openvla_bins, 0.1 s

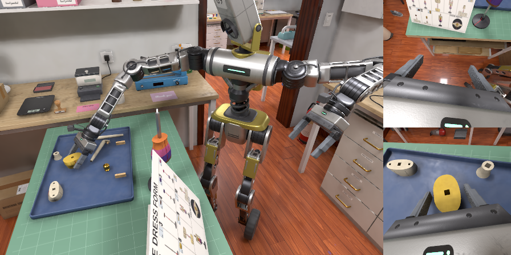R -522 149 1074, -54 84 1, -65 -42 63, 78. L 348 52 754, -60 77 23, -18 -41 89, 110. Base. Camera 751, 0 -83 -56

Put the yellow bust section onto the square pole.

128 128 128 128 128 128 181 128 128 128 128 128 128 255 128 128 128
